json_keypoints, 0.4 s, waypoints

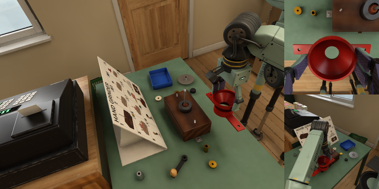R 531 -8 193, 1 0 -100, -19 -98 0, 84. Base. Camera 915 273 672, -23 -69 -69, -87 46 -17
{"arm": {"points": [530.5, -8.1, 312.7, 541.2, 42.9, 192.7, 521.1, -59.4, 192.7]}, "base": [0.0, 0.0, 0.000]}

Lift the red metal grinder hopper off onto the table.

{"arm": {"points": [514.9, 16.2, 221.9, 524.3, 62.6, 101.9, 505.9, -30.7, 102.0]}}
